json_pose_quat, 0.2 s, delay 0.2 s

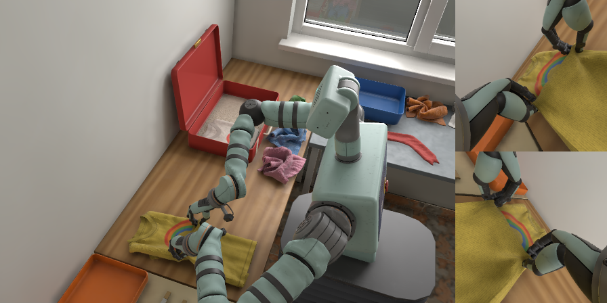R 474 84 46, 2 -1 -100, 97 23 2, 2, tips 12 34 103, 17 47 105, 4 49 105. L 474 222 46, 2 0 -100, -98 22 -2, 0, tips 12 -40 101, 20 -48 104, 4 -42 101. Base. Camera 127 922 1171, 22 -71 -67, -94 -34 4
{"right": {"position": [0.474, 0.084, 0.046], "rotation": [0.009, 0.619, 0.785, 0.003], "gripper": 0.002, "thumb": [0.012, 0.034, 0.103], "index": [0.017, 0.047, 0.105], "middle": [0.004, 0.049, 0.105]}, "left": {"position": [0.474, 0.222, 0.046], "rotation": [0.005, -0.625, 0.781, -0.006], "gripper": 0.000, "thumb": [0.012, -0.040, 0.101], "index": [0.020, -0.048, 0.104], "middle": [0.004, -0.042, 0.101]}, "base": [0.000, 0.000, 0.000]}

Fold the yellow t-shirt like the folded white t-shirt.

{"right": {"position": [0.475, 0.084, 0.098], "rotation": [0.016, 0.619, 0.785, 0.014], "gripper": 0.000, "thumb": [0.016, 0.062, 0.088], "index": [0.017, 0.029, 0.095], "middle": [0.004, 0.040, 0.100]}, "left": {"position": [0.474, 0.222, 0.098], "rotation": [0.017, -0.625, 0.781, -0.011], "thumb": [0.017, -0.061, 0.089], "index": [0.016, -0.030, 0.096], "middle": [0.004, -0.040, 0.100]}}
